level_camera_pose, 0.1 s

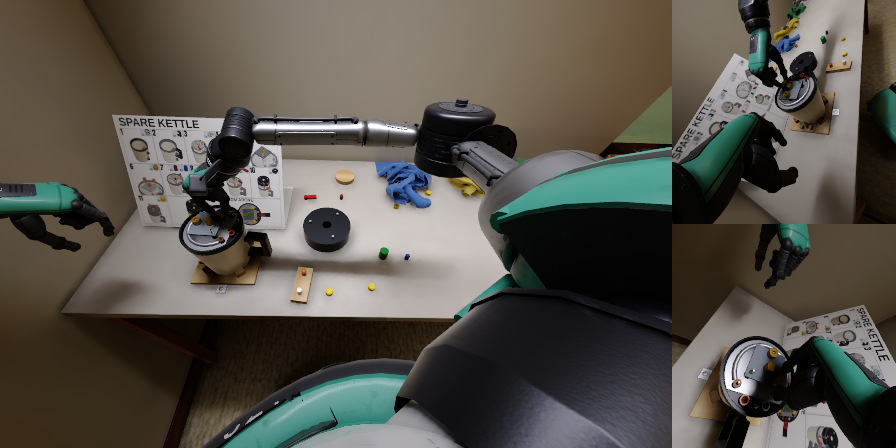R -253 397 354, 0 100 0, -98 0 22, 5, tips 12 31 124, 17 57 126, 7 45 70, -10 42 61, -21 41 56. L -447 369 256, -1 100 0, -75 0 -66, 22, tips 15 -21 124, 15 -73 125, 6 -43 74, -10 -40 66, -21 -39 60. Base. Head -32 48. Camera 567, 2 77 63, 100 -3 0
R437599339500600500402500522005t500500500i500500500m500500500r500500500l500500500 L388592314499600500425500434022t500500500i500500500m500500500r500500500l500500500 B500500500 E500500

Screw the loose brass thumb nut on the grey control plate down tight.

R437599339500600500402500522009t505496500i498505500m500500499 Li500501500r500500499l500499499
